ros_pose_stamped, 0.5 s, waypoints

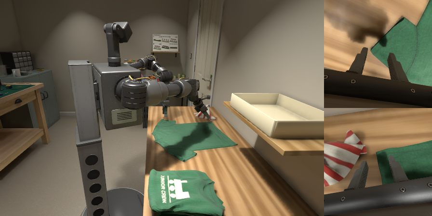R 720 29 58, 59 -14 -80, -24 -97 -1, 45. L 442 188 58, 1 0 -100, -24 -97 0, 44. Base. Camera -135 -939 566, 41 84 -34, 90 -43 2
right_pose: {position: {x: 0.7197, y: 0.0292, z: 0.0578}, orientation: {x: 0.941, y: -0.115, z: 0.316, w: 0.035}}
right_gripper: {position: 0.0449}
left_pose: {position: {x: 0.4418, y: 0.1883, z: 0.0579}, orientation: {x: -0.993, y: 0.119, z: -0.003, w: 0.000}}
left_gripper: {position: 0.0442}
base: {forward: 0.0000, left: 0.0000, turn_left: 0.000}

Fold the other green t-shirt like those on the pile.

right_pose: {position: {x: 0.7284, y: 0.0245, z: 0.0185}, orientation: {x: 0.941, y: -0.115, z: 0.316, w: 0.035}}
left_pose: {position: {x: 0.4425, y: 0.1875, z: 0.0136}, orientation: {x: -0.993, y: 0.120, z: -0.001, w: 0.000}}
